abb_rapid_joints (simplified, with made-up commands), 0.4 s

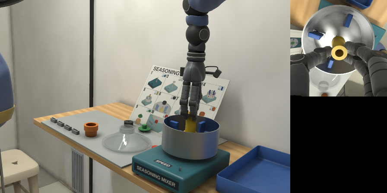R joints 114 56 -128 111 -71 6 -42, 679 -426 205, -3 -2 -100, -100 -6 3, 24, tips 0 -25 176, 15 22 179, -15 21 178. Torso joints 844. Base. Camera -327 -744 523, 87 43 -25, 46 -89 5
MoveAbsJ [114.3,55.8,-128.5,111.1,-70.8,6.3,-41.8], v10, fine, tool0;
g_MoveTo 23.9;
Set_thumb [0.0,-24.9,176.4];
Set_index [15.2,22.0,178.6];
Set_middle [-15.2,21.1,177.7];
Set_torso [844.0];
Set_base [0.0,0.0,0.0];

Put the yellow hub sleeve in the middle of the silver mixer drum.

MoveAbsJ [111.4,55.3,-129.4,110.3,-68.0,4.0,-41.9], v100, fine, tool0;
g_MoveTo 9.4;
Set_thumb [0.0,-11.0,171.5];
Set_index [15.2,9.1,174.6];
Set_middle [-15.2,12.3,174.9];
